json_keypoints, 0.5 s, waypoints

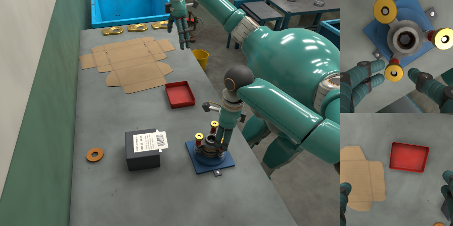R 400 -259 271, 0 0 -100, 0 100 0, 126, tips 0 -75 146, 12 74 147, -12 74 147. L 427 168 121, 1 0 -100, -76 -65 -1, 32, tips 0 25 145, 12 -24 146, -12 -25 147. Base. Camera 772 549 715, -27 -66 -70, -92 40 -1
{"right": {"points": [400.0, -258.6, 391.5, 399.8, -331.6, 271.4, 400.0, -185.5, 271.5], "thumb": [0.0, -74.9, 145.6], "index": [11.5, 73.6, 146.7], "middle": [-11.5, 73.6, 146.7]}, "left": {"points": [426.1, 167.4, 241.3, 406.9, 150.6, 121.1, 446.7, 184.8, 121.4], "thumb": [0.0, 25.2, 145.3], "index": [11.5, -23.9, 146.3], "middle": [-11.5, -24.9, 146.7]}, "base": [0.0, 0.0, 0.000]}

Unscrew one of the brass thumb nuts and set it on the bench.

{"right": {"points": [400.6, -259.2, 391.7, 399.8, -331.8, 271.4, 400.1, -185.7, 272.0]}, "left": {"points": [425.9, 170.1, 241.6, 406.5, 180.8, 121.5, 446.8, 159.9, 121.7], "thumb": [0.0, 21.2, 145.3], "index": [11.5, -19.9, 146.3], "middle": [-11.5, -20.4, 146.7]}, "base": [0.2, -0.2, 0.000]}
